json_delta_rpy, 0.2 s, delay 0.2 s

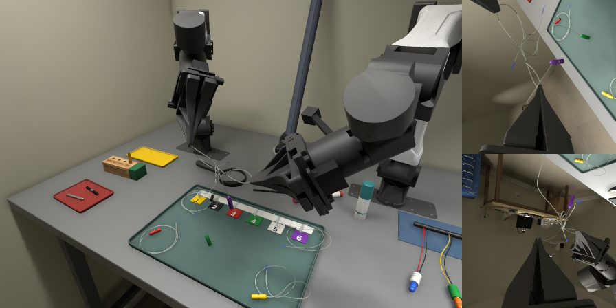R 407 -66 225, 71 54 -46, -69 67 -28, 1. L 436 81 204, 35 -76 -54, -18 52 -84, 0. Camera 751 217 422, -77 -44 -46, -49 87 -1

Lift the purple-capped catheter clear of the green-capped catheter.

{"right": {"position": {"x": -0.4, "y": -3.0, "z": 4.4}, "rotation": {"roll": 1.4, "pitch": 0.3, "yaw": -0.8}, "grip": 0.00}, "left": {"position": {"x": 1.3, "y": 2.7, "z": -1.8}, "rotation": {"roll": 0.4, "pitch": -1.3, "yaw": -0.4}}}
